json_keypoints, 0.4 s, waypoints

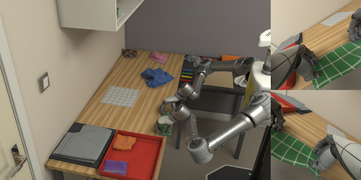R 601 -104 18, 2 12 -99, 100 1 2, 28, tips 15 30 134, 25 74 135, 7 74 135, -11 69 131. L 601 85 18, 2 -12 -99, -100 -1 -2, 26, tips 15 -30 134, 24 -72 135, 6 -72 135, -11 -68 132. Base. Camera 428 1484 1195, 21 -82 -53, -97 -25 0
{"right": {"points": [598.4, -119.0, 136.9, 576.7, -104.5, 17.3, 624.7, -104.0, 18.3], "thumb": [15.2, 29.6, 133.6], "index": [24.8, 73.7, 134.9], "middle": [6.8, 74.0, 134.5], "ring": [-11.4, 69.1, 131.4]}, "left": {"points": [598.7, 100.0, 136.9, 577.8, 85.1, 17.4, 624.0, 85.4, 18.2], "thumb": [15.2, -29.7, 133.7], "index": [24.4, -72.2, 135.1], "middle": [6.4, -72.0, 134.9], "ring": [-11.2, -68.0, 131.6]}, "base": [0.0, 0.0, 0.000]}

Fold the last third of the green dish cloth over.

{"right": {"points": [597.1, -119.4, 136.9, 575.0, -105.0, 17.5, 622.6, -104.5, 18.2], "thumb": [15.4, 29.1, 133.7], "index": [24.8, 73.8, 134.9], "middle": [6.8, 73.9, 134.9], "ring": [-11.4, 68.7, 131.3]}, "left": {"points": [597.7, 99.2, 138.9, 575.4, 84.6, 19.6, 622.6, 84.9, 20.0], "thumb": [14.3, -28.1, 134.3], "index": [24.4, -72.3, 135.2], "middle": [6.3, -72.1, 135.6], "ring": [-11.3, -67.7, 131.5]}, "base": [-0.5, -0.2, 0.000]}
